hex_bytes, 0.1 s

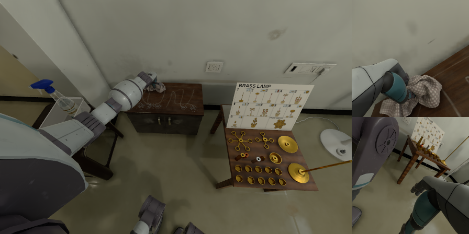R 226 873 -280, 0 100 1, 50 -1 87, 119, tips 21 -14 152, 30 130 154, 6 130 155. L -174 784 800, 0 98 20, -5 20 -98, 0, tips 21 -47 154, 30 -64 155, 6 -61 152. Base. Head 30 58. Camera 1214, 0 85 53, 100 0 0

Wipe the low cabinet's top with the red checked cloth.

8008008008008008000008008008008008008008008008009327ED801804812834FFF800800800800800800800800800800800800800800
